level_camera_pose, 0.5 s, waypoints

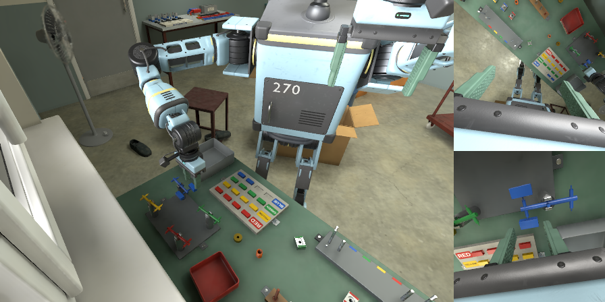R -119 638 598, 0 100 1, -68 0 73, 47. L 246 171 392, 0 100 1, -96 0 29, 110. Base. Camera 1509, 0 64 77, 100 -1 0
R470660399500600501432500573047 L562543348500600501404500529110 B500500500

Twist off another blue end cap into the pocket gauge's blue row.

R470664399500600501432500573047
